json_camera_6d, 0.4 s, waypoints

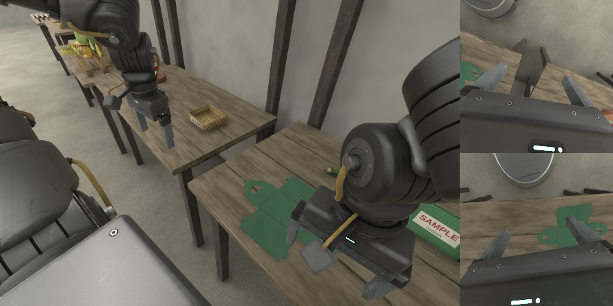R 151 167 321, 0 76 65, -76 -42 49, 110. L -200 -50 563, 0 76 65, -76 -42 49, 110. Base. Head 41 41. Camera 513, 0 -76 -65
{"right": {"position": [0.151, 0.167, 0.321], "rotation": [-0.650, 0.493, -0.578, -0.760, -0.423, 0.494], "gripper": 0.110}, "left": {"position": [-0.200, -0.050, 0.563], "rotation": [-0.650, 0.494, -0.577, -0.760, -0.422, 0.494], "gripper": 0.110}, "base": [0.000, 0.000, 0.000], "head": [0.708, 0.708]}

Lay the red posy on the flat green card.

{"right": {"position": [0.149, 0.167, 0.320], "rotation": [-0.650, 0.495, -0.576, -0.760, -0.423, 0.494], "gripper": 0.110}, "left": {"position": [-0.200, -0.050, 0.561], "rotation": [-0.650, 0.496, -0.576, -0.760, -0.422, 0.494], "gripper": 0.110}, "base": [0.061, 0.004, 0.133], "head": [0.708, 0.708]}
